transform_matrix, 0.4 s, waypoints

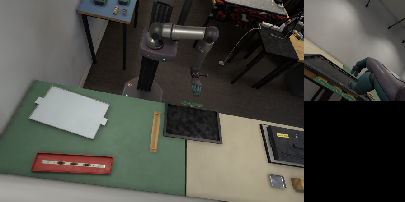R 317 403 932, 78 3 -63, 63 3 78, 21, tips 15 29 124, 23 64 125, 6 65 125, -10 40 66, -21 39 60. Base. Camera 996 -12 1922, -48 7 -87, -15 97 16
matrix: -0.046 0.628 0.777 0.317 0.999 0.030 0.035 0.403 -0.001 0.778 -0.628 0.932; gripper: 0.021; thumb: 0.015 0.029 0.124; index: 0.023 0.064 0.125; middle: 0.006 0.065 0.125; ring: -0.010 0.040 0.066; little: -0.021 0.039 0.060
base: 0.000 0.000 0.000

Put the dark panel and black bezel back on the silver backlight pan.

matrix: -0.044 0.391 0.919 0.327 0.999 0.012 0.043 0.407 0.005 0.920 -0.391 0.856; index: 0.024 0.065 0.125; little: -0.021 0.039 0.059
